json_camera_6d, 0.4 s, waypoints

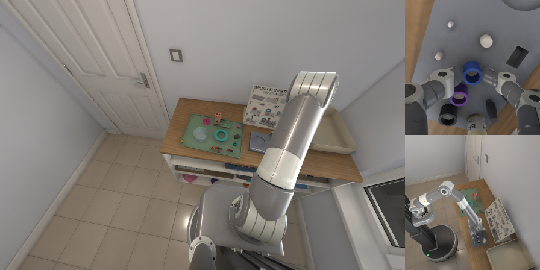R 542 67 931, -1 53 85, -11 -84 52, 22, tips 0 -24 175, 30 95 176, 0 21 178, -30 96 176. Base. Camera 1723, 0 -56 -83
{"arm": {"position": [0.542, 0.067, 0.931], "rotation": [-0.994, 0.087, -0.066, -0.109, -0.845, 0.524], "gripper": 0.022, "thumb": [0.000, -0.024, 0.175], "index": [0.030, 0.095, 0.176], "middle": [0.000, 0.021, 0.178], "ring": [-0.030, 0.096, 0.176]}, "base": [0.000, 0.000, 0.000]}

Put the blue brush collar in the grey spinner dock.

{"arm": {"position": [0.543, 0.070, 0.935], "rotation": [-0.994, 0.088, -0.065, -0.109, -0.845, 0.523], "gripper": 0.007, "thumb": [0.000, -0.014, 0.173], "index": [0.030, 0.096, 0.176], "middle": [0.000, 0.008, 0.173], "ring": [-0.030, 0.096, 0.176]}, "base": [0.000, 0.000, 0.000]}
